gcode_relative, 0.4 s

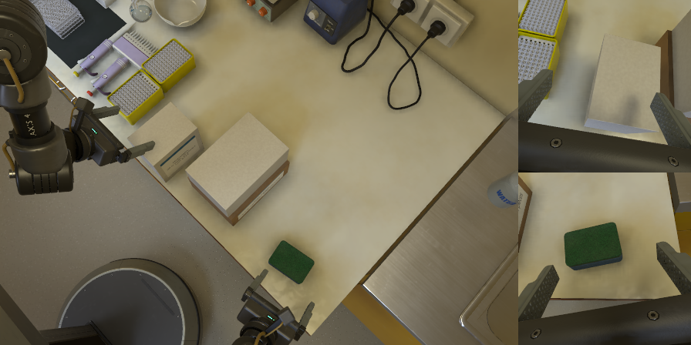R 487 -318 104, 73 13 -67, 17 -99 0, 110. L 494 170 182, 75 -1 -67, -1 -100 0, 110. Camera 421 -295 1060, 22 21 -95, 70 -71 1

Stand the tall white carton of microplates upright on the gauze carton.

T1 G91 G1 X-0.2 Y-0.4 Z-0.1
T2 G91 G1 X12.0 Y-25.6 Z-40.1 A0.1 B0.4 C-0.4 S110.0
